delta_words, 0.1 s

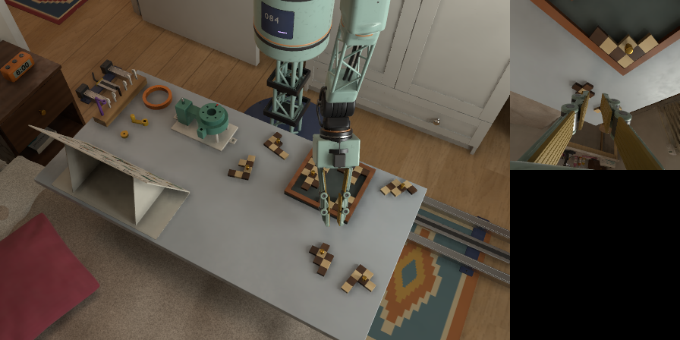R 213 1258 692, 1 79 -62, 100 2 5, 27. Camera 1350, -1 83 56, 100 1 0

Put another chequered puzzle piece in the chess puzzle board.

R left 15 down 1 near 34 ccw 13 tipright 1
